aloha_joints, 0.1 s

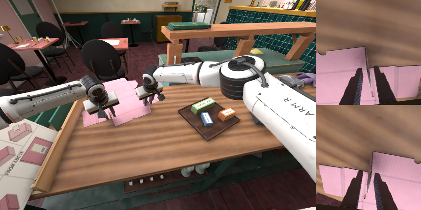R joints 93 8 -115 54 91 -53 33, 690 -70 50, 41 6 -91, -29 95 -7, 26. L joints 85 25 -96 77 69 -72 74, 626 141 50, 35 4 -94, -29 95 -7, 26. Torso joints 340. Base. Head -12 42. Camera 152 -17 515, 73 -16 -67, -21 -98 0
[1.486, 0.432, -1.668, 1.339, 1.204, -1.249, 1.299, 0.20, 1.625, 0.136, -2.013, 0.940, 1.584, -0.921, 0.570, 0.20, 0.340, 0.000, 0.000, 0.000, -0.211, 0.734]

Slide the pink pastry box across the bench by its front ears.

[1.486, 0.433, -1.668, 1.338, 1.204, -1.249, 1.299, 0.00, 1.625, 0.136, -2.013, 0.940, 1.584, -0.922, 0.570, 0.00, 0.340, 0.000, 0.000, 0.000, -0.211, 0.734]
